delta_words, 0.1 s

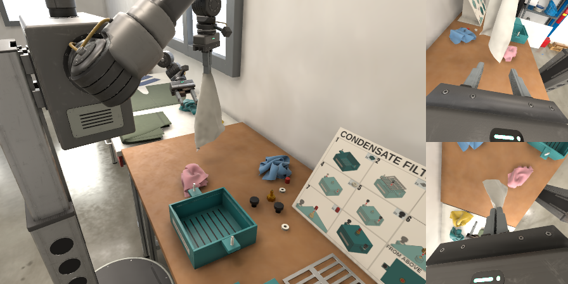R -21 243 970, 0 100 0, -45 0 -89, 2. L -110 432 1159, 36 42 -83, -92 0 -40, 56. Base. Camera 1454, 0 48 88, 100 0 0

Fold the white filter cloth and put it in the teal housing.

R left 3 near 1 ccw 8 open 3 B500500500
